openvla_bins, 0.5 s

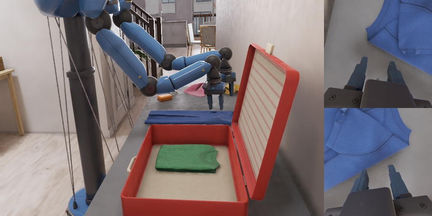R 270 -6 1452, 14 93 33, 90 3 -44, 44. L 357 -74 1609, 10 95 30, -98 14 -12, 44. Base. Camera 574, -4 -95 -32

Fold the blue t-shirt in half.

197 117 121 120 69 126 119 149 128 117 136 172 153 120 128 128 128
